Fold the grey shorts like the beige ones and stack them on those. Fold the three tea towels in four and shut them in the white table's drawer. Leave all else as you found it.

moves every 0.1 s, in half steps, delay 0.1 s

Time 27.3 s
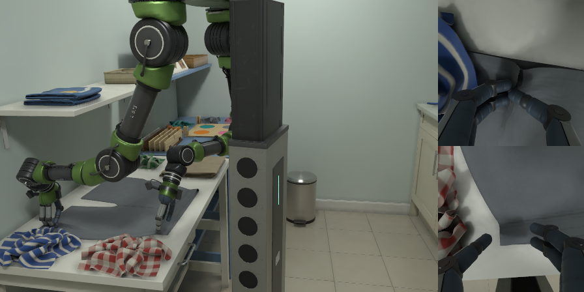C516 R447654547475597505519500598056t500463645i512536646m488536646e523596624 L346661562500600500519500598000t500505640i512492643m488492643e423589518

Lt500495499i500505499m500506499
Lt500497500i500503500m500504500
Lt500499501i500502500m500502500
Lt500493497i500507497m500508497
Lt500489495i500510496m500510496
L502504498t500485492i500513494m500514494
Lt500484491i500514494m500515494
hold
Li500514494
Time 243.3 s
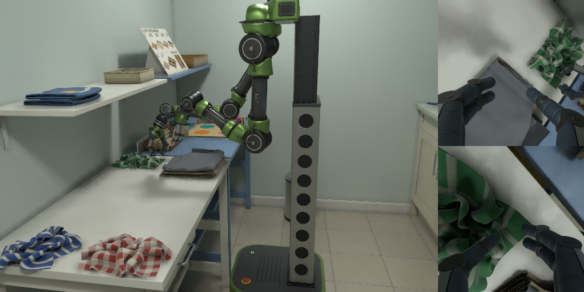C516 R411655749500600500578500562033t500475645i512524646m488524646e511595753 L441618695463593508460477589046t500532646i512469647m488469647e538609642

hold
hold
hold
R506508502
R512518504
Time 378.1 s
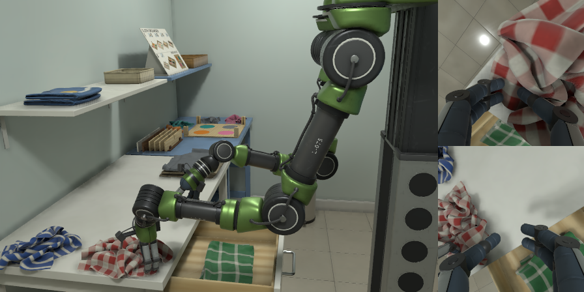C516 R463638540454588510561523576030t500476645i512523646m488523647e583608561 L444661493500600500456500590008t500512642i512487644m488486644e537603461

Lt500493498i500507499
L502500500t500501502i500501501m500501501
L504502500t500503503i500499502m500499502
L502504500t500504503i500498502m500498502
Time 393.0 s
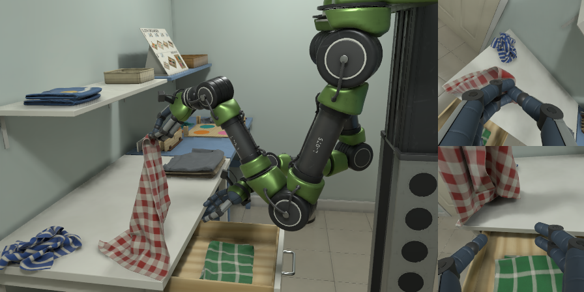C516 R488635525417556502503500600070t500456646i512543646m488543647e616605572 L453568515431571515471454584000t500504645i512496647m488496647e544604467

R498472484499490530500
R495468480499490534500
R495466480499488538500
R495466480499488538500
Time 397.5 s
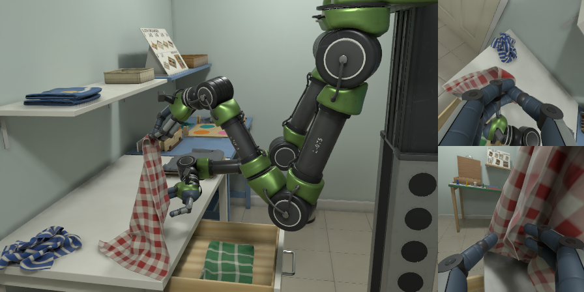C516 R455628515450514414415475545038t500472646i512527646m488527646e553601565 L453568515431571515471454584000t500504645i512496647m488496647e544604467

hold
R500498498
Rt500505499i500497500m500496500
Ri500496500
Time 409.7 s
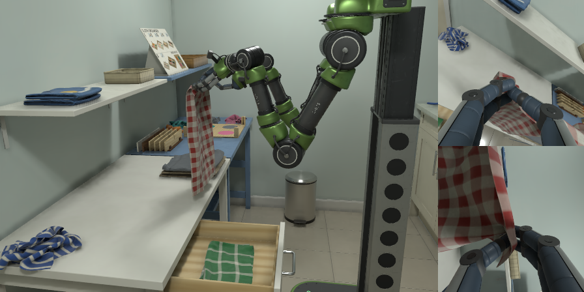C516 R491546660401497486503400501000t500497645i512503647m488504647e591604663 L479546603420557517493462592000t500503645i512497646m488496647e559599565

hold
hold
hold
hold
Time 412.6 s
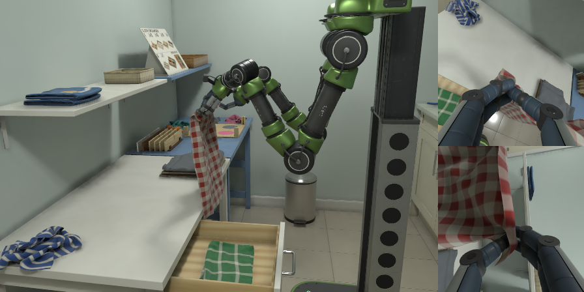C516 R491569656405513472487401496000t500498645i512503647m488504647e601607662 L479569600435575514485469594000t500503645i512497647m488496647e566603561

R446510512502512496500 L446512512500500506500
R446510512502512496500 L446510512
R446512512500512496500 L444512512500500506500
R444514512500512496500 L444514512
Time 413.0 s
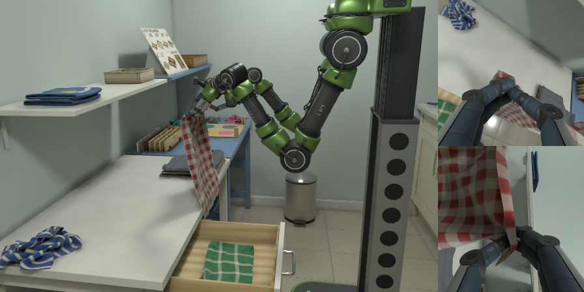C516 R482571658403516479484401497000t500498645i512503647m488504647e594605662 L469571602433573514486468594000t500503645i512497647m488496647e563601562

R444514510500510496500 L444516512502500504500
R446516512502508496500 L446516512
R448518512502504494500 L448520512
R448520512502504494500 L448520512500500502500
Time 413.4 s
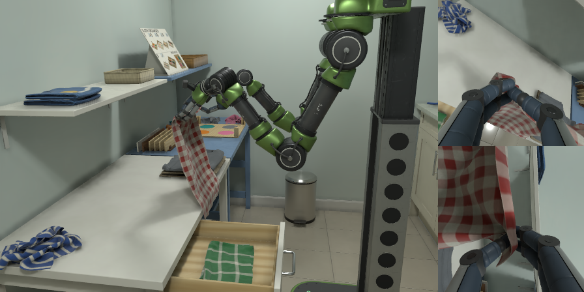C516 R472574660403519484482402497000t500498645i512503647m488504647e588603663 L460574604432572515486467594000t500503645i512497647m488496647e559600562

R448522512 L448520512
R448522512500504496500 L448522512500500504500
R448522512500504494500 L448522512
R448520512502504494500 L448522512
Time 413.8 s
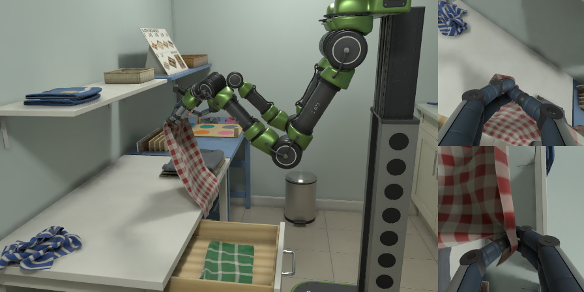C516 R462578662403522486479402497000t500498645i512503647m488504647e582600663 L450578607431571515486467594000t500503645i512497647m488496647e556598563

R448522512502502494500 L448524510
R450526511502502494500 L450526509500500500500
R452528511500500494500 L450528509500500498500
R454530511500500494500 L452530511500500496500
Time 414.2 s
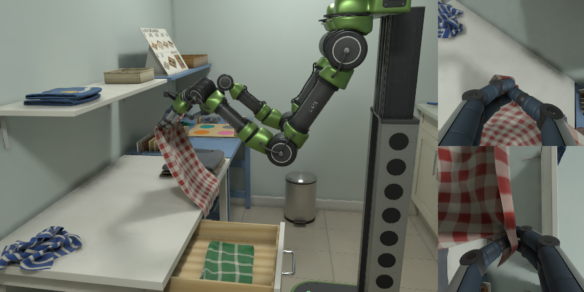C516 R453583664404525487475403497000t500498645i512503647m488504647e576597664 L441583608431571515486467594000t500503645i512497647m488496647e552596564

R452530511502500494500 L452530511500500496500
R452532511502500494500 L454532511498500496500
R454530511502500494500 L454530509498500496500
R462526509 L460526507
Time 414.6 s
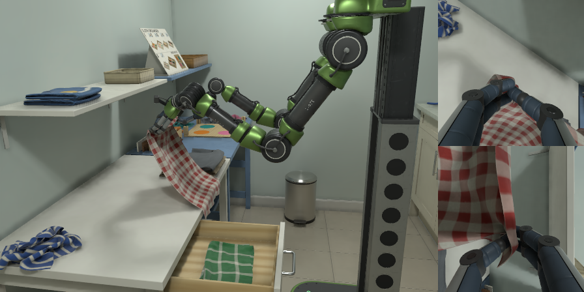C516 R445589666405529487471404496000t500498645i512503647m488504647e570594665 L433588610434573514485468594000t500503645i512497647m488496647e547592565

R472518507500500496500 L470518507500500498500
R484510502 L484510504
hold
hold
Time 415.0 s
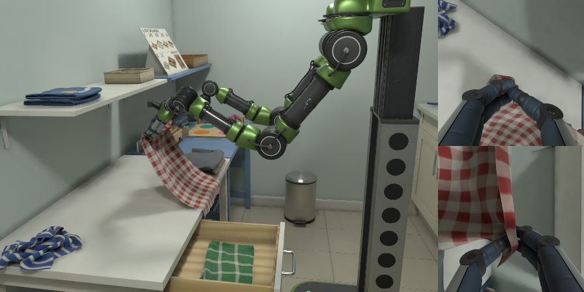C516 R441591667406531487470405496000t500498645i512503647m488504647e567592665 L428591611434574514485469594000t500503645i512497647m488496647e544591566

hold
hold
hold
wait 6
R496504502 L496504500500500498500
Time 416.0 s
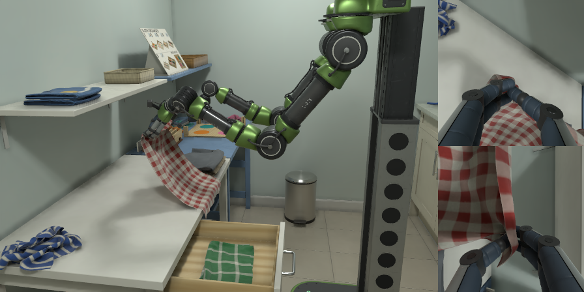C516 R441591667406531487470405496000t500498645i512503647m488504647e567592665 L428591611434574514485469594000t500503645i512497647m488496647e544591566

R490508504502500498500 L488510502
R478516509 L478516505
R472520509502500498500 L472522509500500498500
R466524511 L466524509500500498500
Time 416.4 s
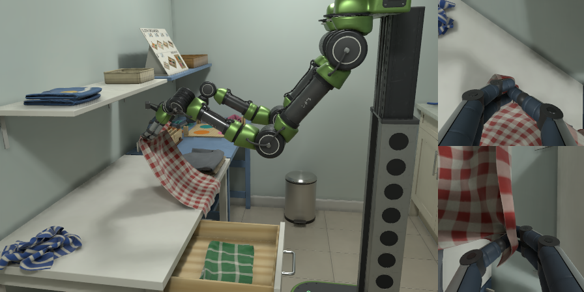C516 R437594668406532487469405496000t500498645i512503647m488504647e565590666 L425594612435575514485469594000t500503645i512497647m488496647e542589566

R468526511500500496500 L466526509500500496500
R468530509 L468530509
R472532507 L472532507
R476536505502500496500 L476536505498500498500
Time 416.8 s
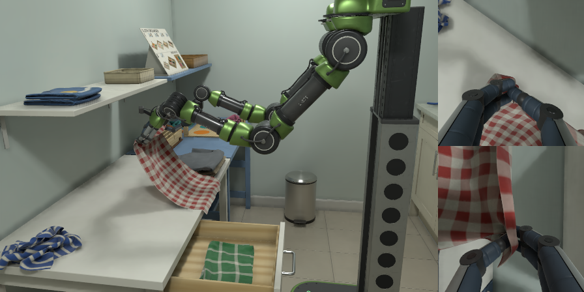C516 R431599670407533487467406496000t500498645i512503647m488504647e561587666 L419599614437576514484469594000t500503645i512497647m488496647e538586567

R482536505 L482536505498500496500
R494538502502500494500 L492538502498500494500
R506538500502500494500 L506540498500500494500
R520532495502500494500 L520532495500500494500
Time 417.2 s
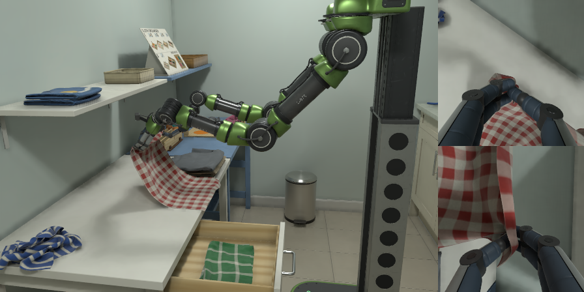C516 R429606670408536487464407495000t500498645i512504647m488504647e559586666 L417606614439578513483471594000t500503645i512497647m488496647e537584568

R534524493500500494500 L532524491498500494500
R542514491 L542514491498500492500
R548508491500500496500 L546508491498500492500
R548506489502500496500 L548506491498500492500
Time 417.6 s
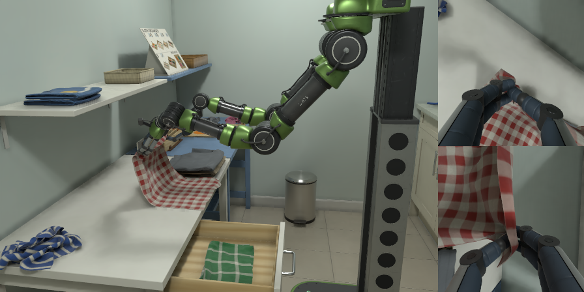C516 R435610669409539487462408495000t500498645i512504647m488504647e564590666 L423609613442580513482472594000t500503645i512497647m488496647e540588567

R548506491 L548506491498500490500
R540504491 L540504491498500490500
R532502493500500498500 L532502493
R520502495 L520500495
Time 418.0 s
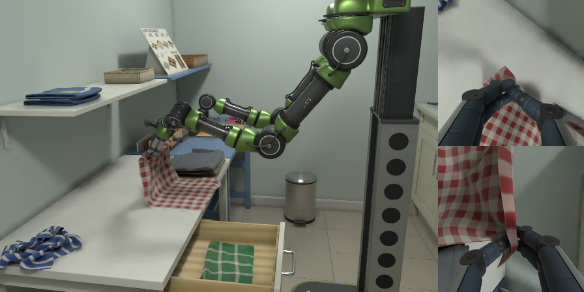C516 R442611667409540488460409494000t500498645i512504647m488504647e569593665 L429610611446583512481474595000t500503645i512497647m488496647e544590566

L512500498500500498500
R506500500 L504498498
hold
hold
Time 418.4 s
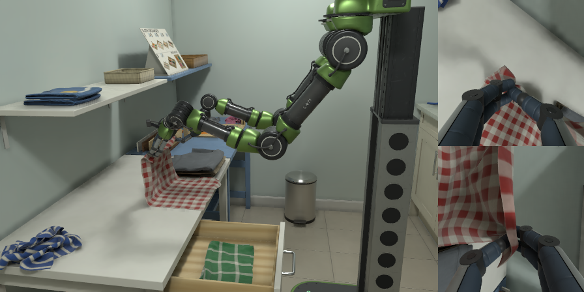C516 R443611667410541488460409494000t500498645i512504647m488504647e570594665 L431611611447584512480474595000t500503645i512497647m488496647e545591566

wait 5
R508504498 L508504500500500498500
R514512498 L514512500498500496500
R522522497 L522524499498500494500
R530530497 L530532497498500494500
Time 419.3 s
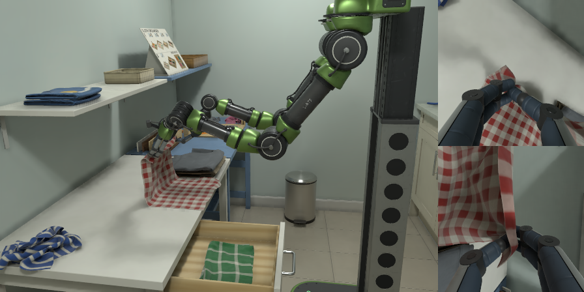C516 R444612667410541488459409494000t500498645i512504647m488504647e572595664 L432612611448585511480475595000t500503645i512497647m488496647e546592566

R536534495 L536536495498500492500
R540536495 L540534495498500490500
R540532493 L540532495498500490500
R542534493 L540532495498500490500
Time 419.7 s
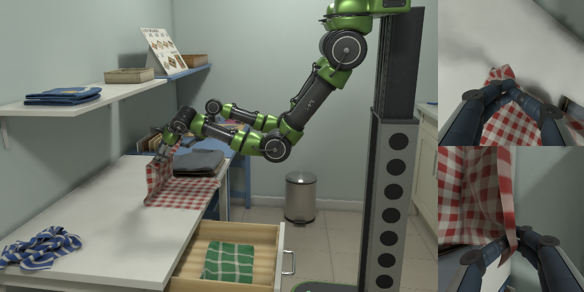C516 R450618666410541488460409494000t500498645i512504647m488504647e578599664 L437618610452587510479477595000t500503645i512497647m488496647e550594565

R542534493 L540534493498500488500
R542532493 L540532491498500488500
R540532491 L540532491498500488500
R540534491 L540532491498500490500
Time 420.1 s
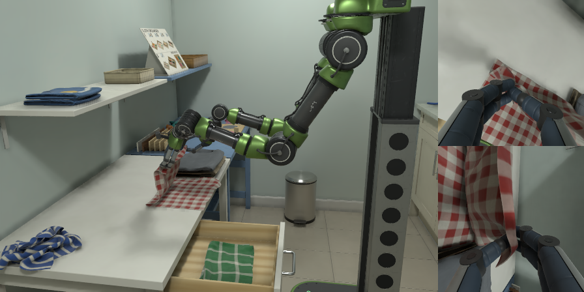C516 R456624665410541488460409494000t500498645i512504647m488504647e585602663 L444624609458590509478480595000t500503645i512497647m488496647e553597564

R540534491 L540534491498500488500
R540532491 L540534491498500488500
R542534491 L538532491498500488500
R542534491 L540534491498500488500
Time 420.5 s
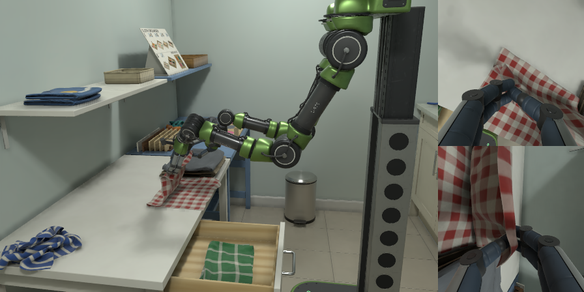C516 R463630664410541488460409494000t500498645i512504647m488504647e593605662 L451630608464593508476483596000t500503645i512497647m488496647e557599563

R540534491 L540532491498500488500
R540534491 L538534493498500488500
R540536491 L538534493498500488500
R538534493 L536534493498500488500
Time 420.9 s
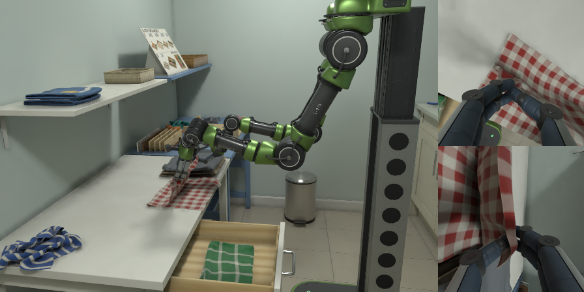C516 R469636662410541488460409494000t500498645i512504647m488504647e600606661 L457636607470595507475486596000t500503645i512497647m488496647e560600562

R534530493 L532528493498500490500
R526522495 L526522493498500492500
L516514496498500494500
hold
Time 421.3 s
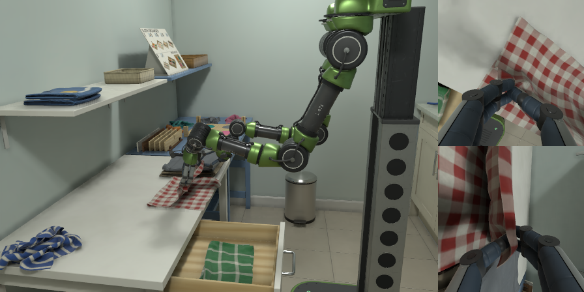C516 R475641661410541488460409494000t500498645i512504647m488504647e604607661 L462641605476597505474488596000t500503645i512497647m488496647e563601562

hold
R502500500 L502498500
hold
hold
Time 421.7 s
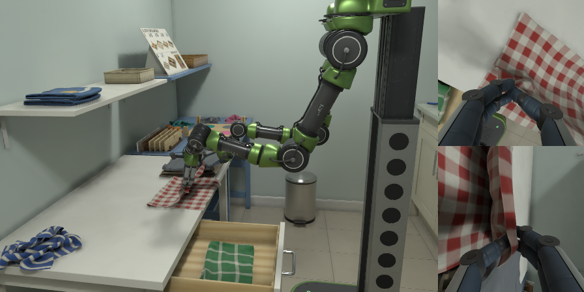C516 R475642661410541488460409494000t500498645i512504647m488504647e605607661 L463642605477597505474489596000t500503645i512497647m488496647e562601562

hold
R506502498500502498500 L506502498
R512508498500504496500 L510508498500500498500
R518516495500504494500 L518516495500500494500
R524522495500506494500 L522522495500500492500
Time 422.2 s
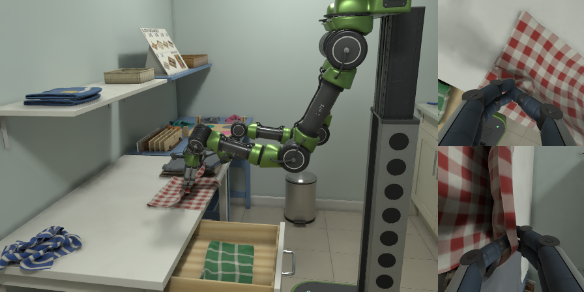C516 R476643661410542489458409495000t500498645i512504647m488504647e605608660 L464643605478597505474489596000t500503645i512497647m488496647e563602561

R528526495500506494500 L526524493498498490500
R530526495500506492500 L528526493498498490500
R528524493502506492500 L528526493498500490500
R528526493502506492500 L528528493498500490500
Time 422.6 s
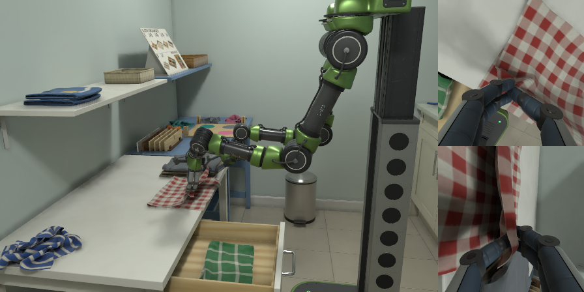C516 R481648660412546492454411496000t500498645i512504647m488504647e608608660 L468647604483599504473492596000t500503645i512497647m488496647e565602561

R528526493502506492500 L526528493498500490500
R526526495500508490500 L526528493498500488500
R526524495500508490500 L526528495498500488500
R526524493500508490500 L526528495498500488500
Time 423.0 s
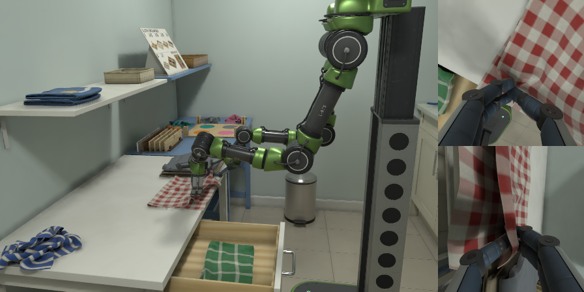C516 R485652659414551496449414498000t500498645i512504647m488504647e610608660 L472652603490599502473495596000t500503645i512497647m488496647e566603561

R530522493500506492500 L528526493498500488500
R532520493500506492500 L528522493498500486500
R528516493500506494500 L526518493498500488500
R522512495 L522512495498500490500
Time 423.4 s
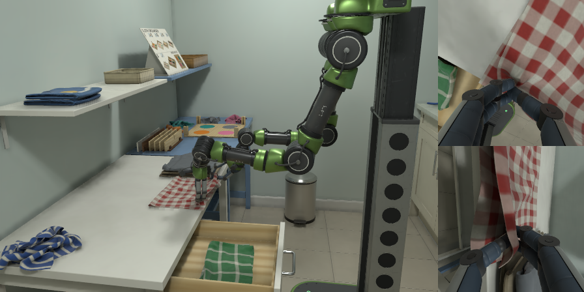C516 R490656658416555499445416500000t500498645i512504647m488504647e613609659 L477657602497600501473498596000t500503645i512497647m488496647e567603560

R514506498500504496500 L514508496
R508502498500502498500
hold
R502500500
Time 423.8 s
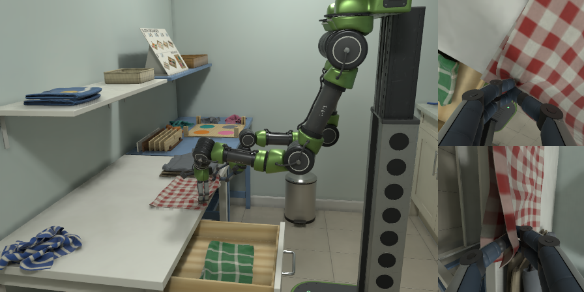C516 R491657658417556501444417501000t500498645i512504647m488504647e614609659 L478658602500600500473500596000t500503645i512497647m488496647e567603560

L502498500
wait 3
R502484498500498504500 L502482500500500504500
R500466498500494508500 L502464500502500510500
R500440498500490514500 L502436498505500518500
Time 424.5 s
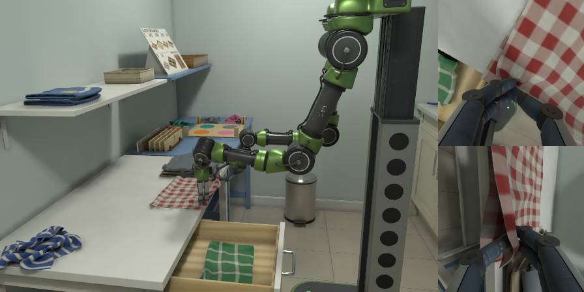C516 R491655658416555499445416500000t500498645i512504647m488504647e615609659 L478656602498600501473499596000t500503645i512497647m488496647e568603560

R500420498501488518500 L504416498505500522500
R504408496501486520500 L506404496505500524500
R506402496501488518500 L510400496505500524500
R508402496500488516500 L512400494505500524500
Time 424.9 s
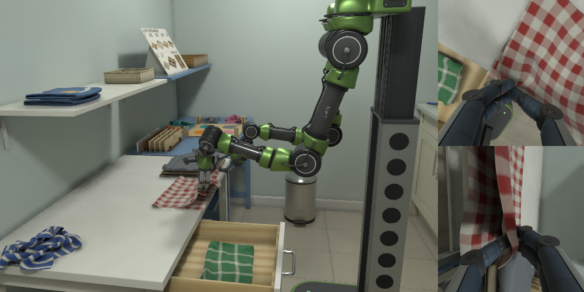C516 R491641657411546493454411496000t500498645i512504647m488504647e619609659 L479641601484599504473492596000t500503645i512497647m488496647e573605558

R508400496498490514500 L512400494505500524500
R510400496498490514500 L512400494505500522500
R512400496498490514500 L512400494505500522500
R512400494498490514500 L514400494505500522500
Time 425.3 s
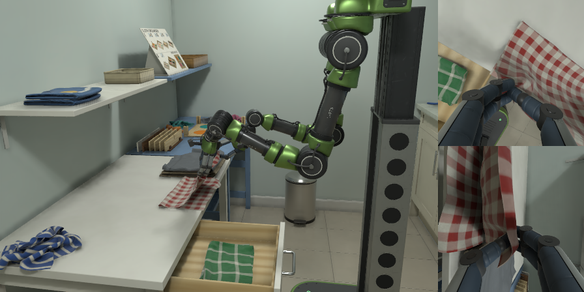C516 R492624656409539488462408495000t500498645i512503647m488504647e620609659 L480624600471595506475486596000t500503645i512497647m488496647e577606557

R514400496498490514500 L516400494505500522500
R514400496498488514500 L516400494505500522500
R516400496496488514500 L518400493505500520500
R516402494496488514500 L518402491505500520500
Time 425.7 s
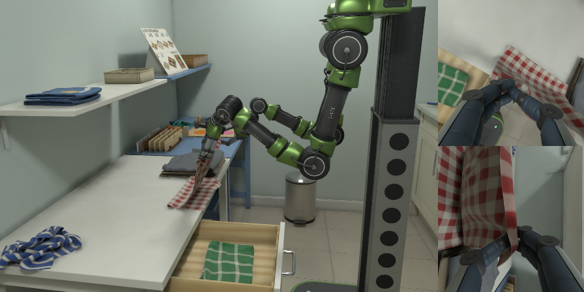C516 R495607655407531481469405494000t500498645i512503647m488504647e620609660 L482607599459591509477480595000t500503645i512497647m488496647e579607557

R518402493496488516500 L518400491505500520500
R518402493496486516500 L518400491505500520500
R518400495496486516500 L520400491505500520500
R516400496496486516500 L520402493503500520500
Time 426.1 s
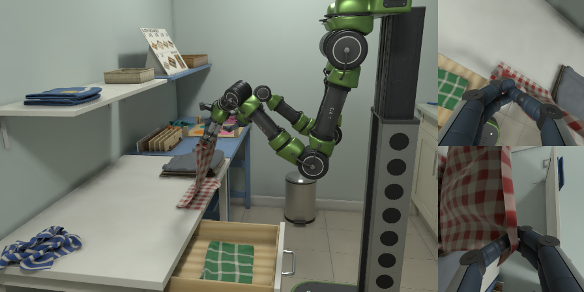C516 R497590654406523474478403494000t500498645i512503647m488504647e617609660 L485590598449585512480475595000t500503645i512497646m488496647e577606557

R516402498496486516500 L520402493503500518500
R516402498494488516500 L518402495503500518500
R514404498494490514500 L514404496504500516500
R510416498496494512500 L510418498502500512500
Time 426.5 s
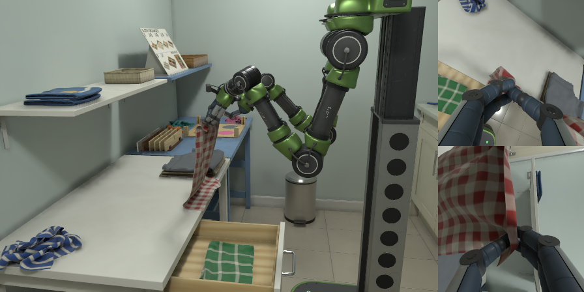C516 R499574653407513467487401495000t500498645i512503647m488504647e611608661 L487573597440579513483471594000t500503645i512497646m488496647e572605559

R506434500496496510500 L506434498502500508500
R504460500 L504460500
R504480500
hold
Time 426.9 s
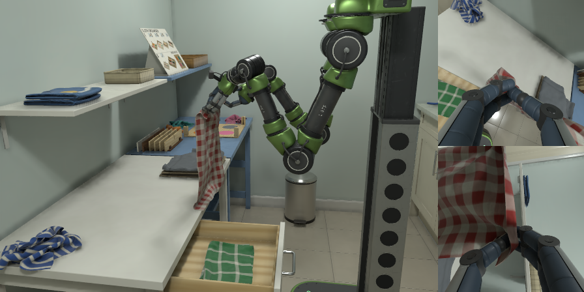C516 R500565653407509465491400497000t500498645i512503647m488504647e606608662 L488565597437577514484470594000t500503645i512497646m488496647e566603561

L502496498
hold
L502498498
hold
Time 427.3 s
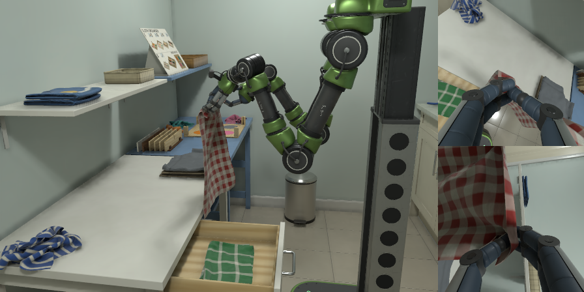C516 R500565653407509465492400497000t500498645i512503647m488504647e606608662 L488565597437577514484470594000t500503645i512497646m488496647e566603561

hold
hold
hold
hold
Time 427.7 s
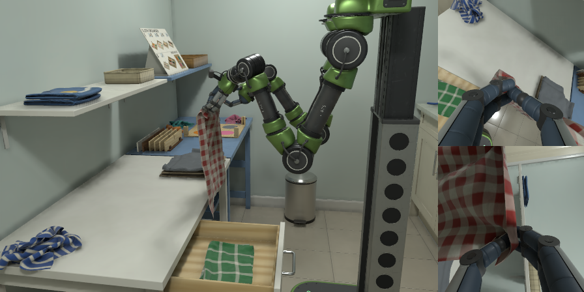C516 R500565653407509465492400497000t500498645i512503647m488504647e606608662 L488565597437577514484470594000t500503645i512497646m488496647e566603561

hold
hold
hold
hold
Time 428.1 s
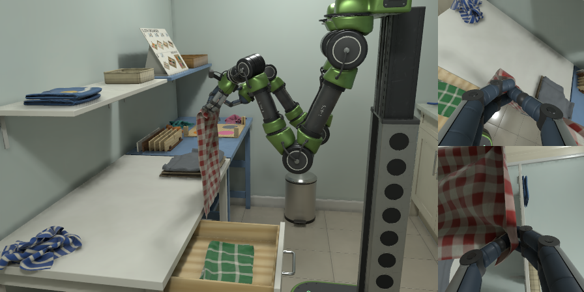C516 R500565653407509465492400497000t500498645i512503647m488504647e606608662 L488565597437577514484470594000t500503645i512497646m488496647e566603561

hold
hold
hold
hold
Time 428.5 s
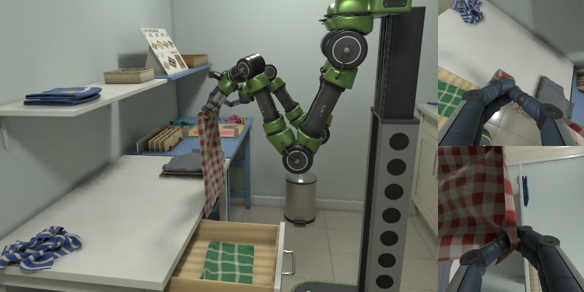C516 R500565653407509465492400497000t500498645i512503647m488504647e606608662 L488565597437577514484470594000t500503645i512497646m488496647e566603561

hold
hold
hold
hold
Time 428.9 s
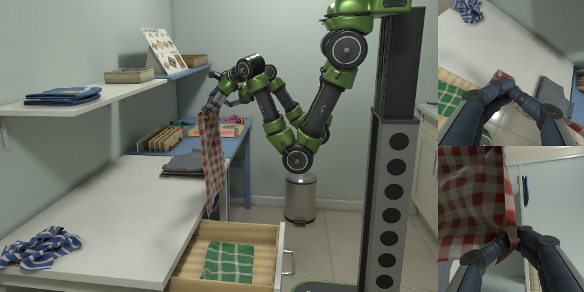C516 R500565653407509465492400497000t500498645i512503647m488504647e606608662 L488565597437577514484470594000t500503645i512497646m488496647e566603561

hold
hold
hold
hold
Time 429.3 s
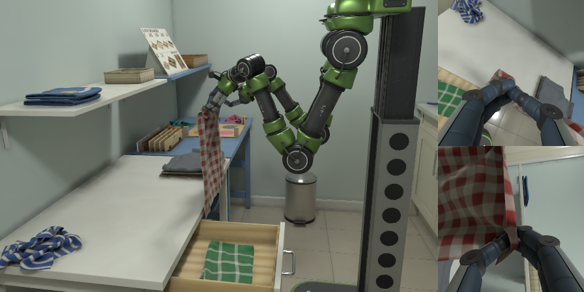C516 R500565653407509465492400497000t500498645i512503647m488504647e606608662 L488565597437577514484470594000t500503645i512497646m488496647e566603561

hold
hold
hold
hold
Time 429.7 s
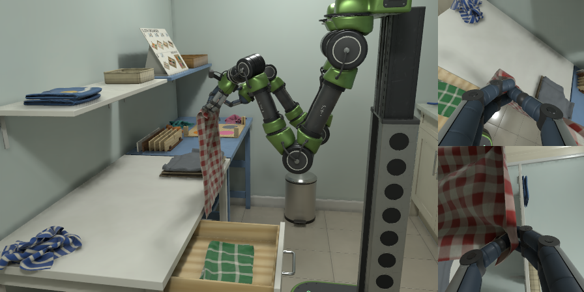C516 R500565653407509465492400497000t500498645i512503647m488504647e606608662 L488565597437577514484470594000t500503645i512497646m488496647e566603561

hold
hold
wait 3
R492500502500502500500 L492500502
R480500505500504500500 L480500505500500502500
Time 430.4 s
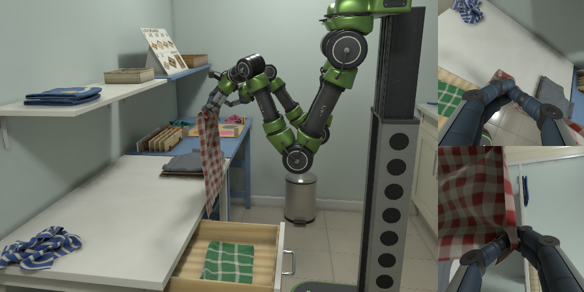C516 R500565653407509465492400497000t500498645i512503647m488504647e606608662 L488565597437577514484470594000t500503645i512497646m488496647e566603561

R464502507502506498500 L464502507
R452504509502508498500 L452504509500498504500
R446504512502510496500 L444506510500498504500
R444506512500510496500 L442506510500500506500
